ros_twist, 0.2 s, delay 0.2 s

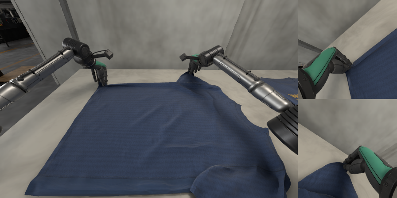R 875 -242 46, 37 -4 -93, 93 -7 37, 0, tips 15 40 125, 22 50 126, 4 47 126, -12 47 122, -27 49 109. L 773 228 28, -1 0 -100, -100 3 1, 0, tips 13 -43 125, 22 -51 126, 1 -50 126, -12 -47 122, -27 -49 110. Base. Head 0 18. Camera 245 0 331, 79 0 -61, 0 -100 0

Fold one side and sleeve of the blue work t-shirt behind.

right_twist: {linear: {x: -0.074, y: 0.002, z: 0.083}, angular: {x: 0.00, y: 0.02, z: 0.00}}
right_gripper: {position: 0.000}
right_thumb: {thumb_x: 0.000, thumb_y: 0.000, thumb_z: 0.000}
right_index: {index_x: 0.000, index_y: 0.000, index_z: 0.000}
right_middle: {middle_x: 0.000, middle_y: 0.000, middle_z: 0.000}
right_ring: {ring_x: 0.000, ring_y: 0.000, ring_z: 0.000}
right_little: {little_x: 0.000, little_y: 0.000, little_z: 0.000}
left_twist: {linear: {x: -0.023, y: 0.001, z: 0.029}, angular: {x: 0.00, y: -0.12, z: 0.00}}
left_gripper: {position: 0.000}
left_thumb: {thumb_x: 0.000, thumb_y: 0.000, thumb_z: 0.000}
left_index: {index_x: 0.000, index_y: 0.000, index_z: 0.000}
left_middle: {middle_x: 0.000, middle_y: 0.000, middle_z: 0.000}
left_ring: {ring_x: 0.000, ring_y: 0.000, ring_z: 0.000}
left_little: {little_x: 0.000, little_y: 0.000, little_z: 0.000}
cmd_vel: {linear: {x: 0.000, y: 0.000}, angular: {z: 0.00}}
head: {pan: 0.00, tilt: 0.00}
